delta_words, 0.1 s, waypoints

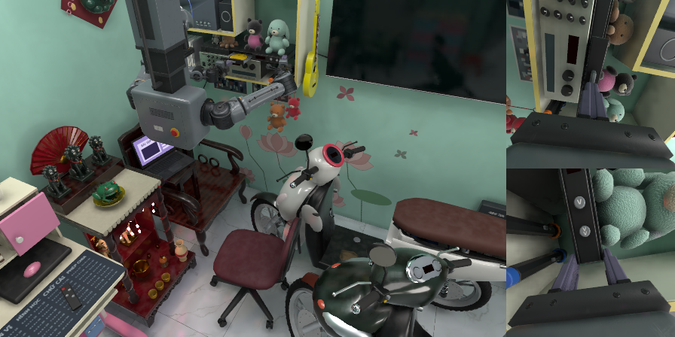R 167 846 2135, 15 0 99, 0 -100 0, 45. L -176 847 2138, 45 0 89, 0 -100 0, 0. Base. Camera 1500, -2 62 78, 100 3 0

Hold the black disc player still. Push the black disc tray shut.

R up 1 tipaway 0 close 10 L right 22 away 45 tipaway 0 open 1 B500500500
